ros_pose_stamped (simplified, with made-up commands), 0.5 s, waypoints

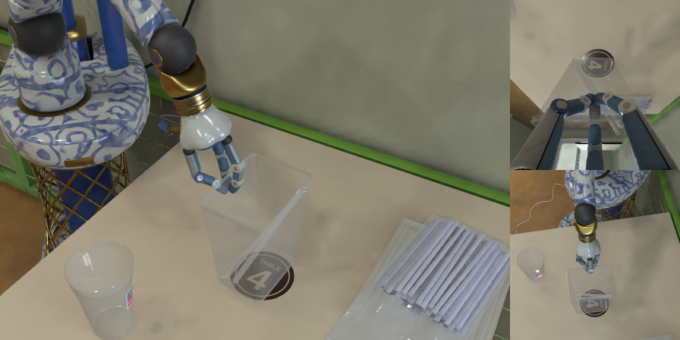R 507 300 203, 27 25 -93, -27 94 18, 0, tips 0 -6 146, 6 3 146, -10 5 146. Camera 1268 152 863, -75 20 -63, 25 97 0
pose: {position: {x: 0.5075, y: 0.2996, z: 0.2033}, orientation: {x: -0.123, y: 0.975, z: 0.112, w: 0.150}}
gripper: {position: 0.0002}
thumb: {thumb_x: 0.0000, thumb_y: -0.0062, thumb_z: 0.1458}
index: {index_x: 0.0061, index_y: 0.0028, index_z: 0.1463}
middle: {middle_x: -0.0100, middle_y: 0.0054, middle_z: 0.1465}

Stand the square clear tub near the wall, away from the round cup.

pose: {position: {x: 0.5056, y: 0.3006, z: 0.2068}, orientation: {x: -0.123, y: 0.974, z: 0.113, w: 0.151}}
gripper: {position: 0.0008}
thumb: {thumb_x: 0.0000, thumb_y: 0.0046, thumb_z: 0.1394}
index: {index_x: -0.0105, index_y: -0.0063, index_z: 0.1354}
middle: {middle_x: 0.0068, middle_y: -0.0036, middle_z: 0.1357}
